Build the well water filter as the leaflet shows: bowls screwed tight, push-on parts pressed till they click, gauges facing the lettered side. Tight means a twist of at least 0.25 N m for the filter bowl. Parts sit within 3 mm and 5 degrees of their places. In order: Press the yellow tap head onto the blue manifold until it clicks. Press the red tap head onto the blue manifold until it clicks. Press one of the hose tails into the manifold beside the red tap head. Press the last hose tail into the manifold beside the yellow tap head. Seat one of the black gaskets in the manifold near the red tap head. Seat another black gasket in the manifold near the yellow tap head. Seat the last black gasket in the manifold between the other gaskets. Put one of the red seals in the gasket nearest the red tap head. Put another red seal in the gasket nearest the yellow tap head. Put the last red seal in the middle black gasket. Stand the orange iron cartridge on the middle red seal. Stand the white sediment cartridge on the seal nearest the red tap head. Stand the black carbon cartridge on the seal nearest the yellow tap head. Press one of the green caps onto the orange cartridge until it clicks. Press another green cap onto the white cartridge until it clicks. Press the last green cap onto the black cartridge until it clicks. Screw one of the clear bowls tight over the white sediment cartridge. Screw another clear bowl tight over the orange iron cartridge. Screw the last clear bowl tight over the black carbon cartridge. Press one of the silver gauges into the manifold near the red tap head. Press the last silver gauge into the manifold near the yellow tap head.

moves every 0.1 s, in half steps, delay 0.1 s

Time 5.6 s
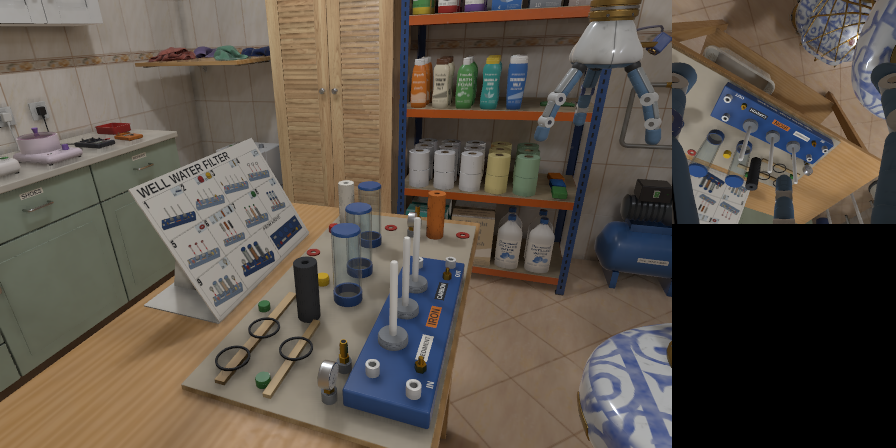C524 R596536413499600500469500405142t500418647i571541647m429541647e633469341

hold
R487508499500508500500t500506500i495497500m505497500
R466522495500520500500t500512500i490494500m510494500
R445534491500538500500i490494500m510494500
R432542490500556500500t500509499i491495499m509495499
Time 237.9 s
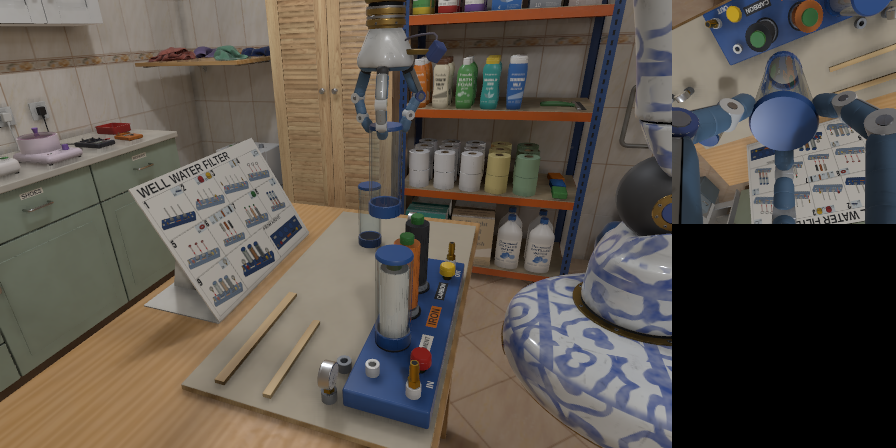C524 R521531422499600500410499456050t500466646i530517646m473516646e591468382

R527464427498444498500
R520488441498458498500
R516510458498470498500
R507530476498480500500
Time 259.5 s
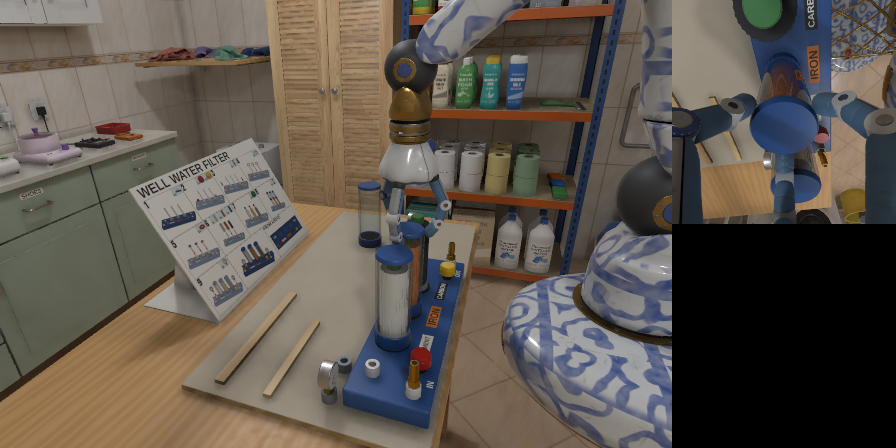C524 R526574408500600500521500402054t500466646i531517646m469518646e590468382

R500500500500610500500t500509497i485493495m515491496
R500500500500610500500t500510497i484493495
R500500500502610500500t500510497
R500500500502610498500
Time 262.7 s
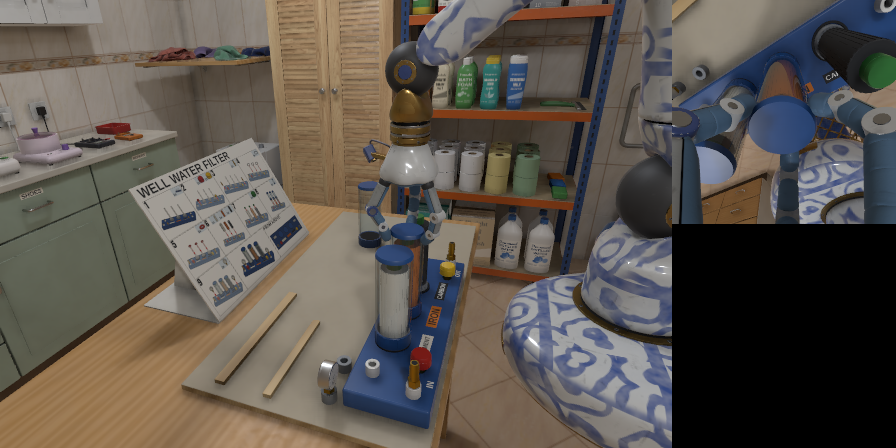C524 R526574408500600501599500511051t500466646i528514646m474522646e589468381

R500500500500538500500t501514496m508477494
R500500500500536500500
R500500500500524500500t501514496i480503495
Rt501514496i484499495
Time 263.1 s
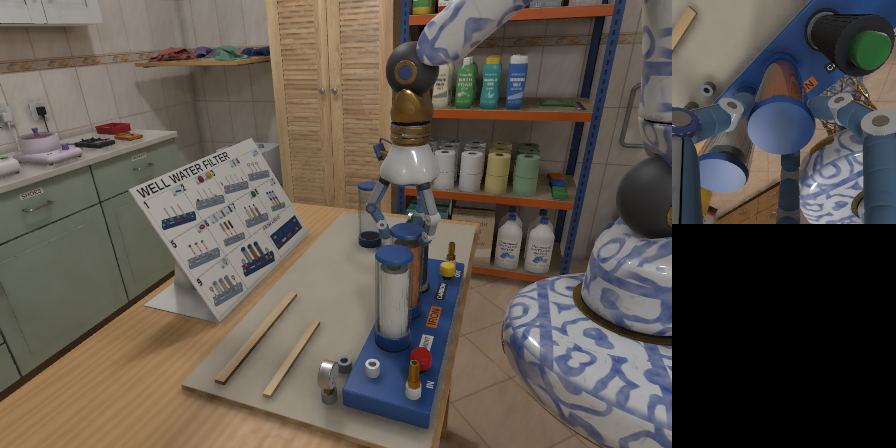C524 R527574408500600500599500490051t500465647i526517646m472518646e589468381

Rt501515495
hold
Rt501511497i489497497m510489496
Rt500504499i496499499m503495499
Rt500499500i500501500m499500500
Rt500498500i500501500
Rt500498500i501501500m498500500
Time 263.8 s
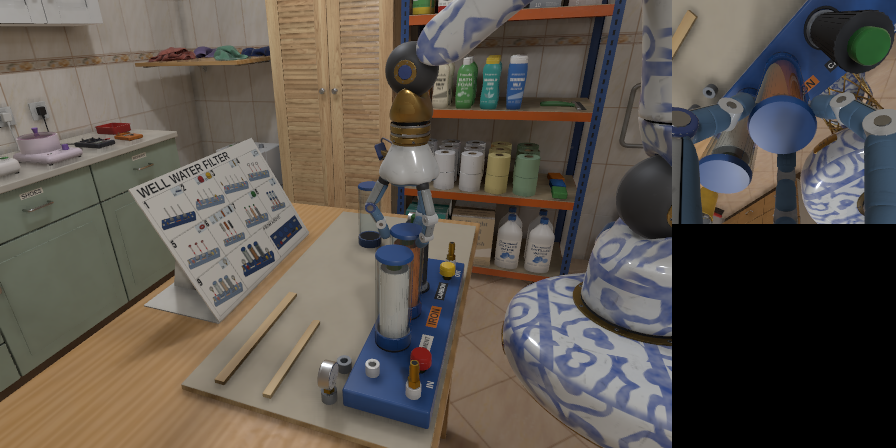C524 R526574408500600500599500488054t500464647i528517646m470520647e589468381

Rt500497500i501501500m498500500
Rt500496500i503502500m496501500
Rt500498500
Ri504502500
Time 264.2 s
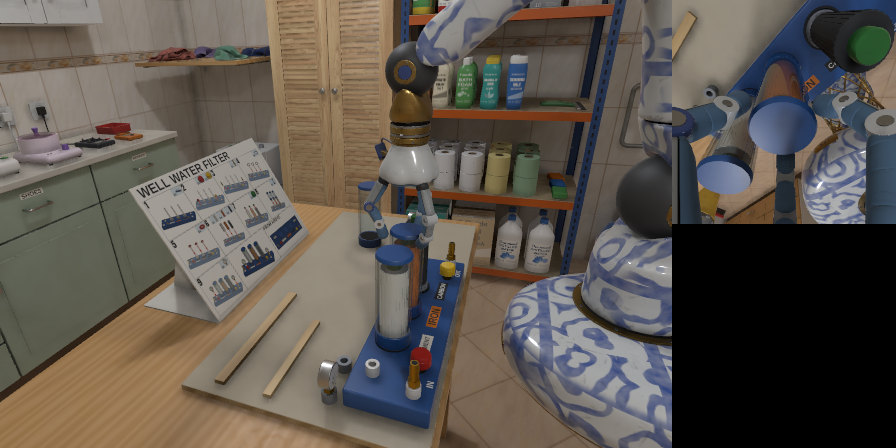C524 R526574408500600500599500488061t500461647i531519646m467521647e589468381

Rm499500500
hold
Ri502500500m500499500
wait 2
R500476500
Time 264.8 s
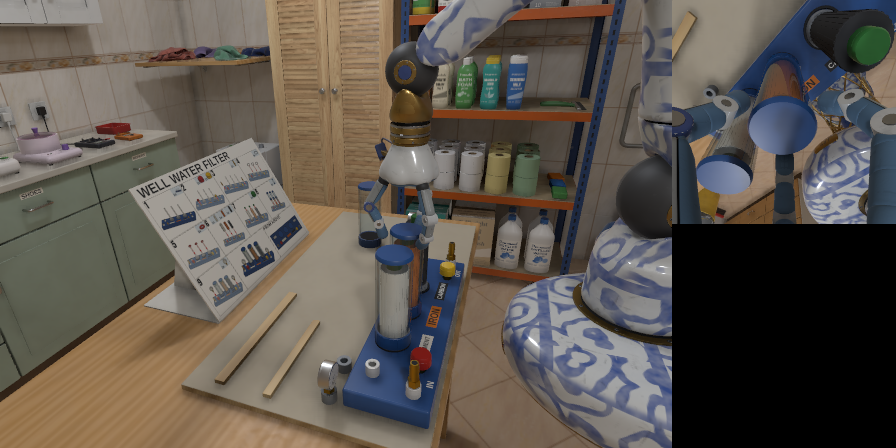C524 R526574408500600500599500488063t500461647i534520646m466520647e589468381

R499456506500498500500t500497500i503501500m497501500
R497456523500490500500
R494468546500478498500
R489482574500458498500i501501500
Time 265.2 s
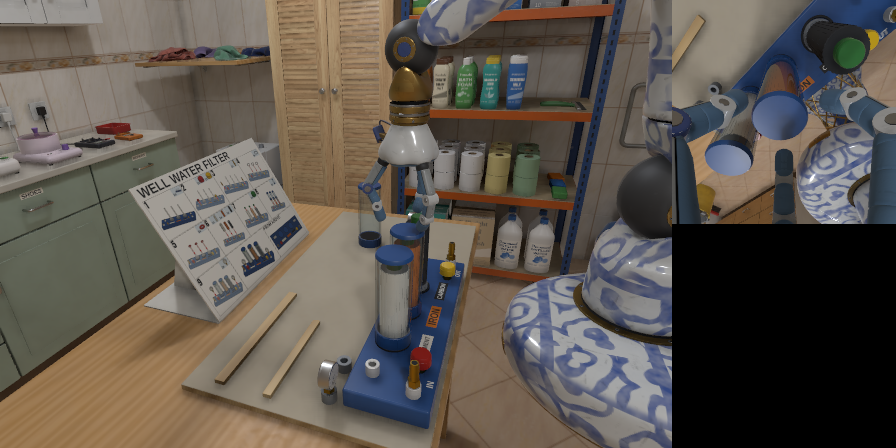C524 R526566413500600500600500496068t500458646i536521646m464521647e591468381

R487494595500440500500e453510518
R486502607500428500500
R485510610500424500500
R485516614500424502500
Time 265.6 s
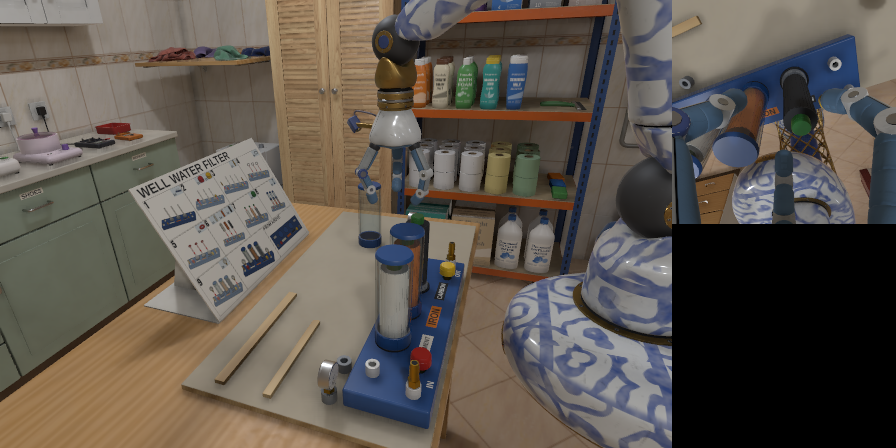C524 R523566435501600500589500545068t500458646i536521646m463521647e579471387

R486518616500424502500
R487520613500424502500
R485522614500422502500
R485522614502422502500
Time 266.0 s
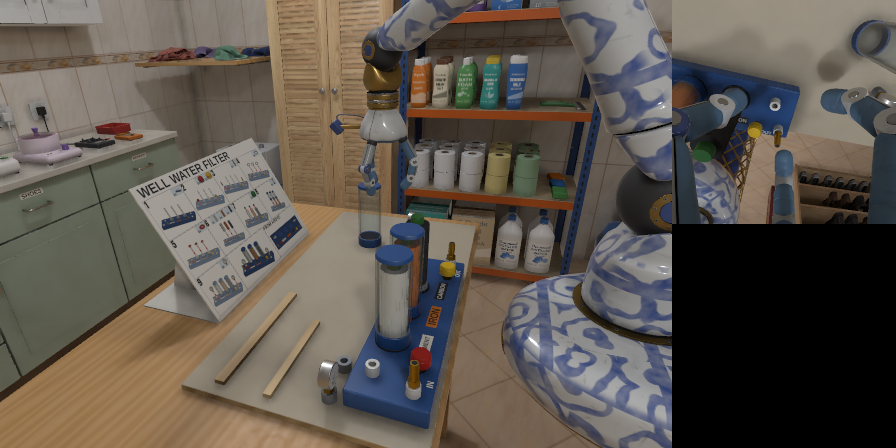C524 R520570460500600499549501587068t500458646i536521646m463521647e567479402

R485522612502424502500
R486522609500426502500
R488520605500432502500
R488516586500452502500
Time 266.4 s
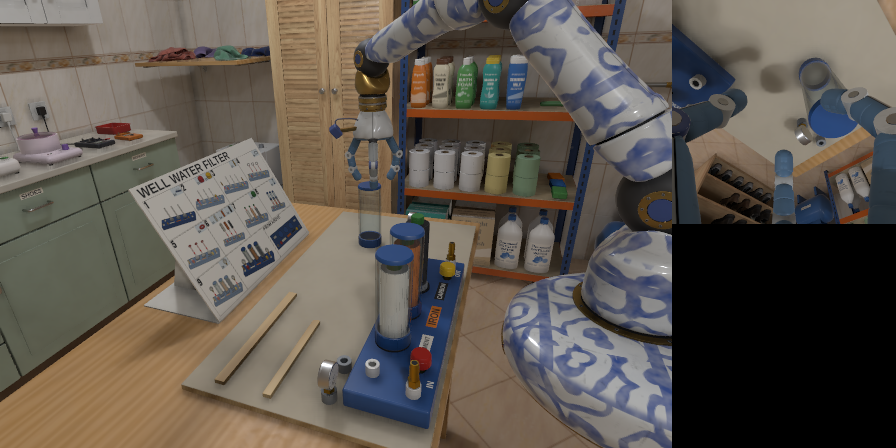C524 R517574487501600499492501600068t500458646i536521646m463521647e562493420

R489512566502474502500
R493508536502490502500
hold
hold
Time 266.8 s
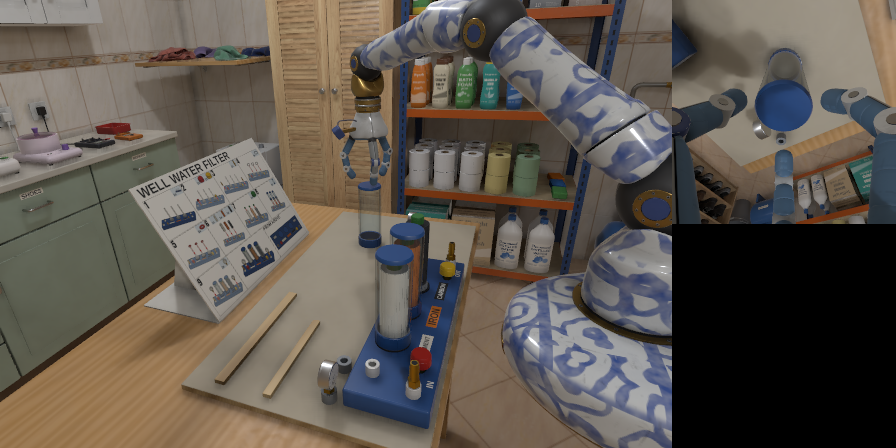C524 R516576493501600500484500599068t500458646i536521646m463521647e560500427

hold
R500514502500500502500
R502528502
R502532502
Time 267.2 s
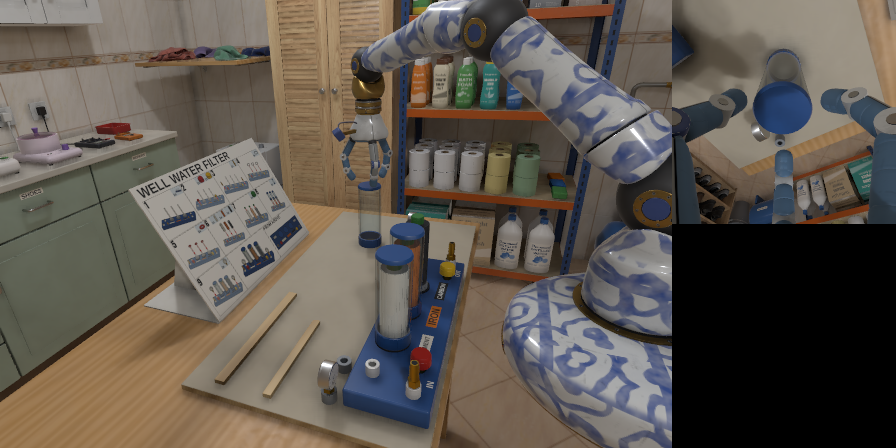C524 R516579493500600500484500599068t500458646i536521646m463521647e560500427

R502530500
R502518500
hold
R500500500
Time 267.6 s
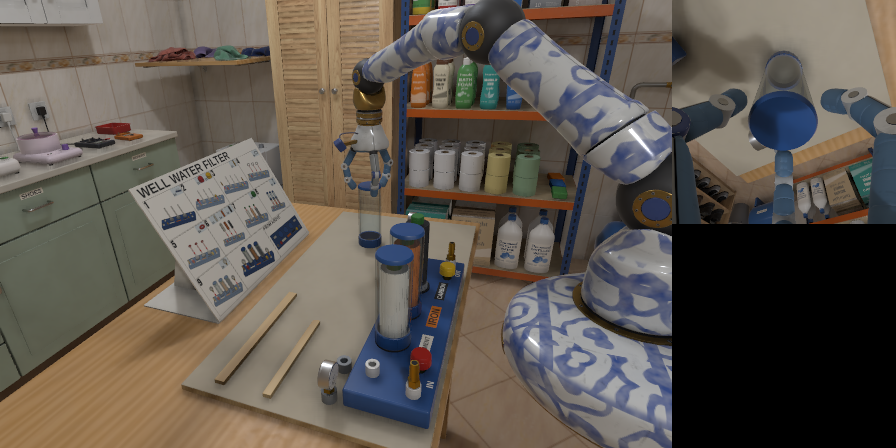C524 R516583494500600500484500599068t500458646i536521646m463521647e560501428

Rt500503500i498499500m502499500
Rt500505500i496498500m504498500
hold
Rt500505500i496498500m504498500
Rt500505500i496497500m504497500
Rt500505500i496497500m504497500
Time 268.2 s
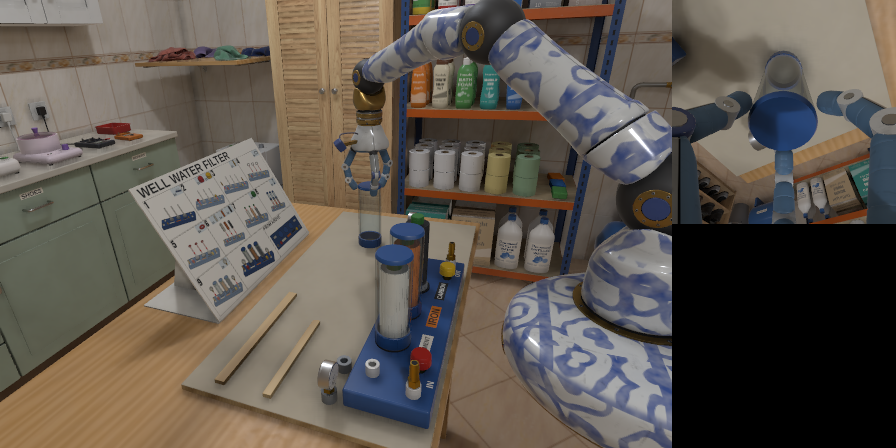C524 R516583494500600500484500599059t500463647i532519646m467519647e560501428

Rt500502500i496497500m504497500
Rt500499500i501500500m505498500
Rt500503499i497498499m503498499
Rt500511497i489493496m511494496
